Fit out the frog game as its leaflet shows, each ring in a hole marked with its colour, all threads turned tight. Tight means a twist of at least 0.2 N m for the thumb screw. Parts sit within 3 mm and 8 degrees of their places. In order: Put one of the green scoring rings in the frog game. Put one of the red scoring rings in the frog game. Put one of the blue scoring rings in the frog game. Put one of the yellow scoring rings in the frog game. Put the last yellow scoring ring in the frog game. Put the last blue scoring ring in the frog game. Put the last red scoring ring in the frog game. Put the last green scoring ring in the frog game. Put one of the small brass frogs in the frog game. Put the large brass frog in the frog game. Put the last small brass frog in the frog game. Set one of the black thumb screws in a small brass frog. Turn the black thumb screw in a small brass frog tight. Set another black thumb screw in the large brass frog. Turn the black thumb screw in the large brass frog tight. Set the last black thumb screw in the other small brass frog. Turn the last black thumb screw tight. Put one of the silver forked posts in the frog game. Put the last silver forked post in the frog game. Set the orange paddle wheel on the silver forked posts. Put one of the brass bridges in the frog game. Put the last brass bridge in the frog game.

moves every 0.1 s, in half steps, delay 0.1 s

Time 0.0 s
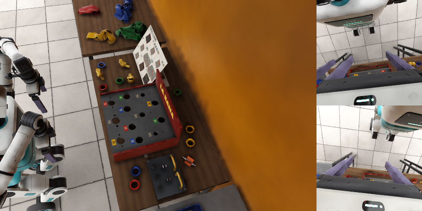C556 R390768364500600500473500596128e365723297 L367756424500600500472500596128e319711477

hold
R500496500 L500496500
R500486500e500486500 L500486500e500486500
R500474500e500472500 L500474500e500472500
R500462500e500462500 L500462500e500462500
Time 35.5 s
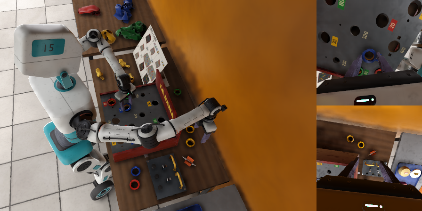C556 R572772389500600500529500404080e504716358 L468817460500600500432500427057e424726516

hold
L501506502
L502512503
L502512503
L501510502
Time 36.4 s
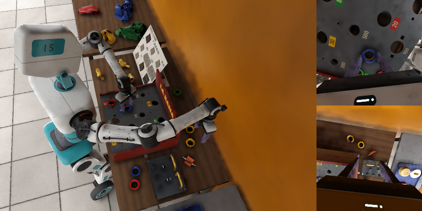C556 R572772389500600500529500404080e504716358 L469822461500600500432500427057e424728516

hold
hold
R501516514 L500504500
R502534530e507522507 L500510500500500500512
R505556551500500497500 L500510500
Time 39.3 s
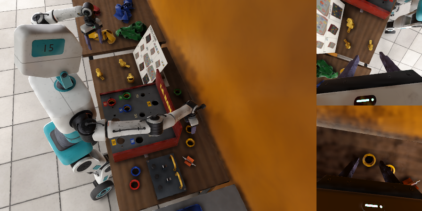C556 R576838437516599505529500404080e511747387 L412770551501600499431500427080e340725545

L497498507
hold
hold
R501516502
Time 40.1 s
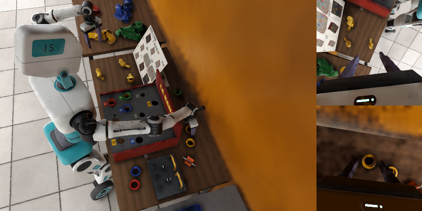C556 R576844437517598505529500404080e511750389 L412770552500600500431500427080e340725545

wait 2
R500500500500500500460
R502500499500500500460
R500500500500500500460
R500500500500500500460
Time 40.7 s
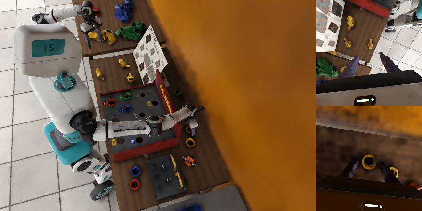C556 R576845437517598505529500404074e510751389 L411770552500600500431500427080e340725545

R500500500500500500460
R500500500500500500490
R500500500500500500490
R500500500500500500490
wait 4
R500476500
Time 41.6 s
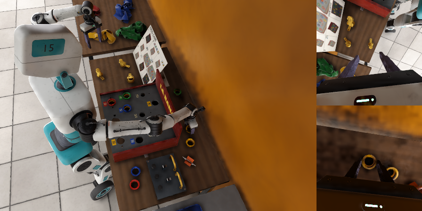C556 R576845437517598505529500404057e510751389 L411770552500600500431500427080e340725545

R500448500e506458491
R500414500e507444483
R500390500e505438479
R500376500
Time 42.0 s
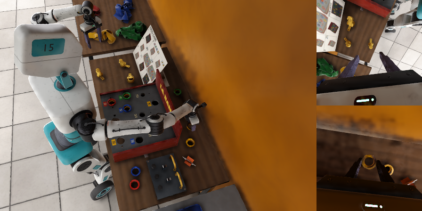C556 R576831437517598506529500404057e511744387 L412770552500600500431500427080e340725545

R496372501
R489374505
R478378514
R460384524
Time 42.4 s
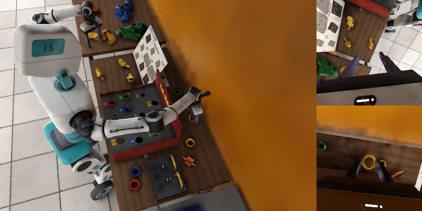C556 R575804438517598506529500404057e510729382 L412770552500600500431500427080e340725546

R445394532
R428410544
R415424553e480446510
R406438558e479450515
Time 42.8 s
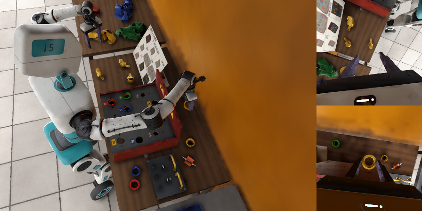C556 R561782446517598506529500404057e507717380 L412770552500600500431500427080e340725546

R402446558e480458520
R401450561e478462528
R401454561e477464534
R400466562e476468539
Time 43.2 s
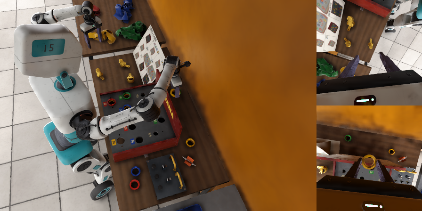C556 R540770459517598505529500404057e502707385 L412770552500600500431500427080e340725545

R400482560
R412518553
R432556542
R457592526
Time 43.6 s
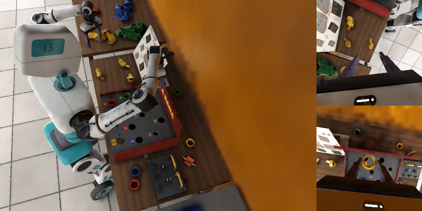C556 R520770472517598505529500404057e498702393 L411770552500600500431500427080e340725546

R479614512
R492626506
R498624501e517544520
R500614500
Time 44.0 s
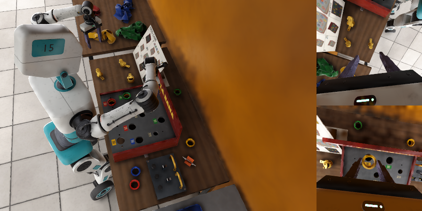C556 R515795474517598505529500404057e501710398 L412770552500600500431500427080e340725546

R500600500
R499574498
R500546500
R500522500
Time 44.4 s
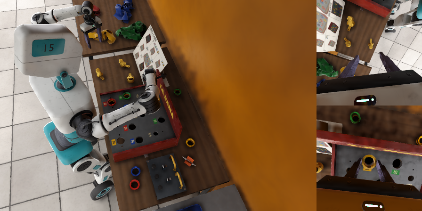C556 R515815474517598505529500404057e503718402 L412770552500600500431500427080e340725545

hold
hold
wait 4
R501506502
R500514503
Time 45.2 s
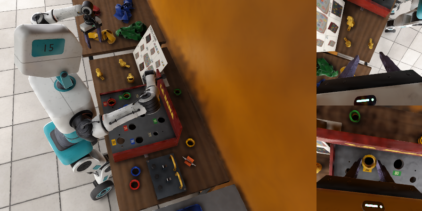C556 R515817475517598505529500404057e504720402 L411770552500600500431500427080e340725545

R498516501
R500512500
R500512500
R500514500
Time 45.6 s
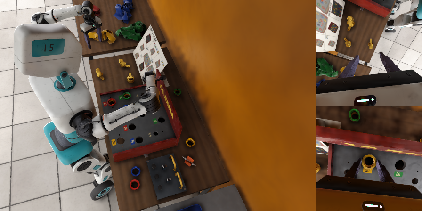C556 R515820475517598505529500404057e504722403 L411770552500600500431500427080e340725545

R500510500
hold
hold
hold
R500506500
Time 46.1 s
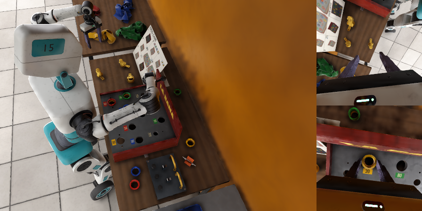C556 R515822475517598505529500404057e504723404 L412770552500600500431500427080e340725545

R500510500500500500512
R500508500
hold
hold
